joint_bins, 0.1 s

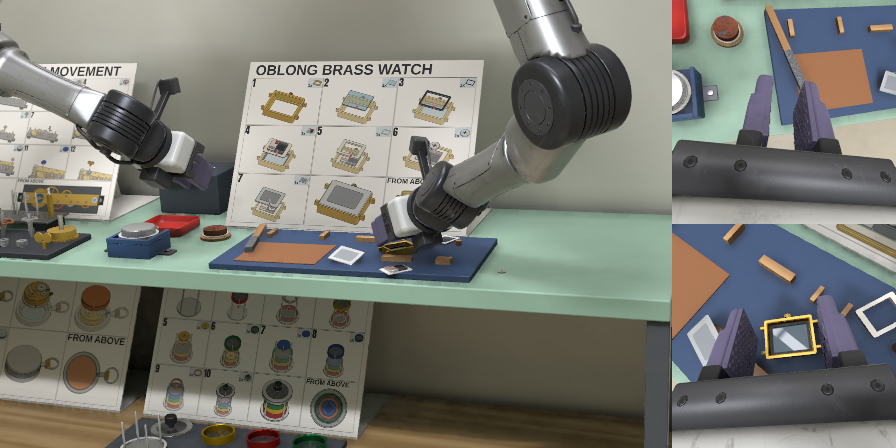R joints -20 29 -39 98 47 -4 141, 266 -102 897, 62 63 -47, 71 -71 0, 53. L joints 16 53 -108 126 124 76 103, 180 184 993, 79 -21 -58, -26 -97 -1, 22. Torso joints 612. Base. Camera -1285 -562 1331, 91 33 -25, 33 -94 -5

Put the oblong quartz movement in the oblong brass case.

118 125 138 137 120 119 130 145 128 128 128 128 128 128 128 59 129 128 128 128
